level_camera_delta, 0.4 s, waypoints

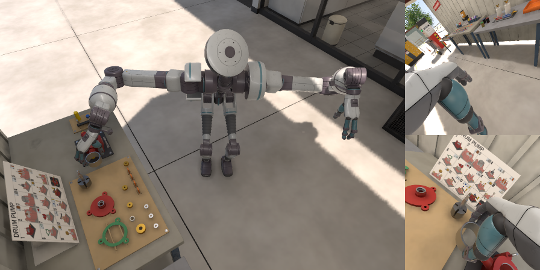R -596 1130 829, -1 100 -2, -76 -2 -65, 70, tips 21 11 154, 35 100 154, 9 102 154. L 706 971 908, 0 100 0, -2 0 100, 119, tips 21 14 152, 30 -130 154, 6 -130 154. Base. Camera 1230, 0 75 66, 100 0 0

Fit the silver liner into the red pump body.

R483459540501521500485t503531496i498485499m500484497 L501500501 B500500500
